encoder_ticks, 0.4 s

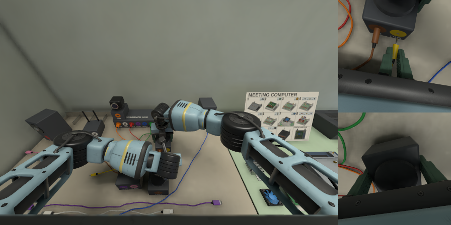R joints 89 -2 -99 57 -96 77 57, 509 36 49, 0 -1 -100, 7 -100 1, 86. L joints 78 14 -101 111 -150 92 106, 407 8 46, 57 3 -82, 7 -100 1, 10. Torso joints 506. Base. Head 0 40. Camera 112 0 591, 76 0 -64, 0 -100 0
3059,2022,926,2699,959,2927,2694,86,2932,2209,897,3308,336,3094,3258,10,506,0,0,2048,2049,2505

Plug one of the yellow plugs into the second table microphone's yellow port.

3057,2022,925,2697,958,2924,2694,76,2936,2212,900,3301,339,3087,3250,0,506,0,0,2048,2049,2505
